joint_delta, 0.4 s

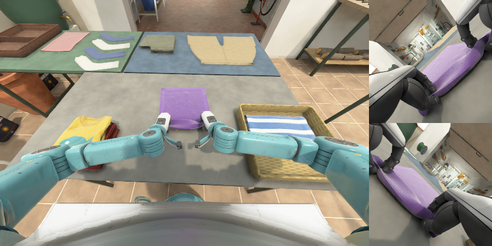R joints 54 37 -85 118 -7 -74 82, 482 -94 820, 32 4 -95, 94 13 32, 13, tips 16 32 124, 21 59 125, 5 60 125. L joints 47 32 -79 118 -11 -83 81, 472 83 821, 32 -1 -95, -95 3 -32, 11, tips 15 -33 124, 21 -58 125, 4 -60 125. Torso joints 287. Base. Head 0 56. Camera 147 0 1330, 56 0 -83, 0 -100 0

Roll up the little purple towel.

R486504495508460500515487t500510497i499494498m500497499 L489502490504461500512489t501490497i499507498m500504500 B500500500 E500499
